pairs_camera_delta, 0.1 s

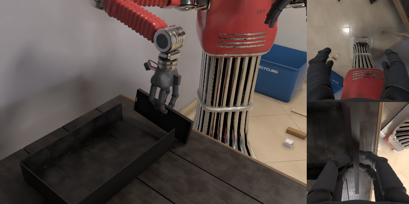R 30 18 1039, -8 86 50, 66 -34 68, 0, tips 18 -6 146, 18 7 146, -18 6 146, -18 -6 145. L 466 -273 1064, 0 84 54, -100 4 -7, 126, tips 18 74 147, 18 -74 147, -18 -74 147, -18 74 147. Camera 660, 0 -84 -54

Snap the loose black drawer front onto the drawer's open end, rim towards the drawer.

R: position x=-27 y=-1 z=+4 rotation rx=+6.1 ry=+2.4 rz=-3.8 thumb thumb_x=+0 thumb_y=+27 thumb_z=-17 index index_x=+0 index_y=-37 index_z=-27 middle middle_x=+0 middle_y=-36 middle_z=-26 ring ring_x=+0 ring_y=+36 ring_z=-25 | L: position x=+0 y=+0 z=+0
